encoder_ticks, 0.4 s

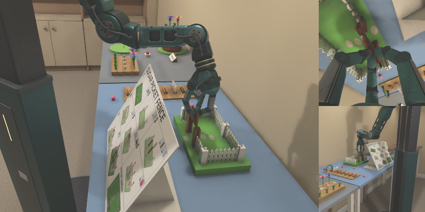R joints 75 28 69 -19 -71 -144, 183 -480 135, 3 12 -99, 33 94 12, 2, tips 0 -8 151, 11 6 152, -7 4 150. Torso joints 822. Base. Camera -477 -711 559, 75 42 -51, 52 -85 5
2900,2371,2837,1827,1241,413,2,0,-8,151,11,6,152,-7,4,150,822,0,0,2048

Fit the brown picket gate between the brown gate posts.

2913,2386,2745,1842,1310,426,0,1,-2,148,-2,-2,144,2,1,145,822,0,0,2048
